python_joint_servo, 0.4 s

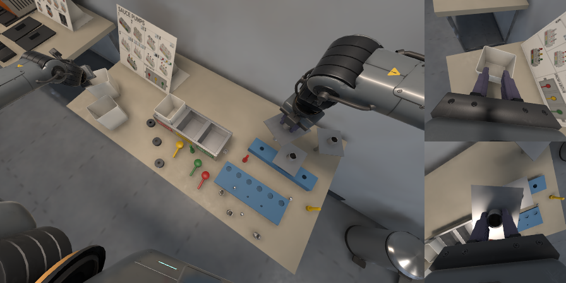R joints 118 22 -118 98 -72 14 13, 533 -143 305, 15 -8 -99, -50 -86 0, 31. L joints 98 75 -123 74 -36 -25 -46, 547 741 199, 46 54 -71, 76 -65 -1, 30. Torso joints 427. Base. Head 19 69. Camera 213 18 784, 34 12 -93, 32 -95 0
right.servo_j([2.062, 0.390, -2.062, 1.712, -1.257, 0.238, 0.225])
right.gripper.move(0.031)
left.servo_j([1.718, 1.314, -2.143, 1.284, -0.634, -0.435, -0.796])
left.gripper.move(0.030)
torso.move(0.427)
base.move(0.000, 0.000, 0.000)
head.move(0.330, 1.198)

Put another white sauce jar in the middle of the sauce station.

right.servo_j([2.064, 0.390, -2.062, 1.712, -1.258, 0.240, 0.224])
right.gripper.move(0.022)
left.servo_j([1.533, 1.199, -2.159, 0.870, -0.405, -0.077, -0.932])
head.move(0.329, 1.195)
